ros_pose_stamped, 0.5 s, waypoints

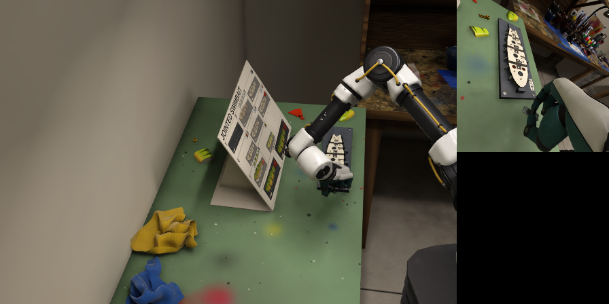R 281 -457 41, -4 -4 -100, -74 -67 6, 1, tips 18 34 106, 18 57 108, 6 44 67, -10 41 59, -21 41 53. Base. Camera 602 791 1226, -1 -78 -63, -100 6 -5
pose: {position: {x: 0.2814, y: -0.4569, z: 0.0414}, orientation: {x: 0.914, y: -0.404, z: -0.011, w: 0.029}}
gripper: {position: 0.0014}
thumb: {thumb_x: 0.0178, thumb_y: 0.0342, thumb_z: 0.1059}
index: {index_x: 0.0184, index_y: 0.0574, index_z: 0.1077}
middle: {middle_x: 0.0063, middle_y: 0.0437, middle_z: 0.0669}
ring: {ring_x: -0.0098, ring_y: 0.0414, ring_z: 0.0587}
little: {little_x: -0.0215, little_y: 0.0408, little_z: 0.0533}
base: {forward: 0.0000, left: 0.0000, turn_left: 0.000}

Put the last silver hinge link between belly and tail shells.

pose: {position: {x: 0.2713, y: -0.4160, z: 0.1003}, orientation: {x: 0.819, y: -0.573, z: -0.013, w: 0.025}}
gripper: {position: 0.0002}
thumb: {thumb_x: 0.0181, thumb_y: 0.0367, thumb_z: 0.1044}
index: {index_x: 0.0192, index_y: 0.0544, index_z: 0.1061}
middle: {middle_x: 0.0062, middle_y: 0.0437, middle_z: 0.0673}
ring: {ring_x: -0.0099, ring_y: 0.0417, ring_z: 0.0584}
little: {little_x: -0.0208, little_y: 0.0407, little_z: 0.0536}
base: {forward: 0.0000, left: -0.0002, turn_left: 0.000}
